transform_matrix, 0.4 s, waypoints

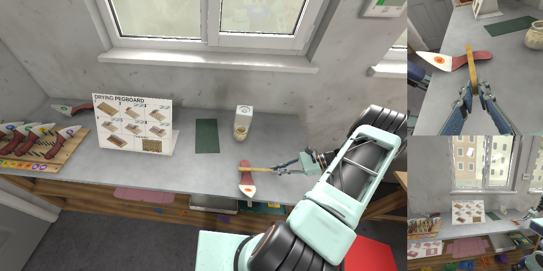R 437 -161 43, 2 82 -58, 100 4 9, 13. Base. Head 6 49. Camera -2 143 763, 66 7 -75, 10 -99 0
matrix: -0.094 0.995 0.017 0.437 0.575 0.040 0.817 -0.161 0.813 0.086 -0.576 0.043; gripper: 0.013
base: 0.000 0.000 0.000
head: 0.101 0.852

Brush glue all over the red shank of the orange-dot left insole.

matrix: -0.092 0.996 0.020 0.438 0.582 0.038 0.812 -0.208 0.808 0.087 -0.583 0.043; gripper: 0.009
head: 0.098 0.850
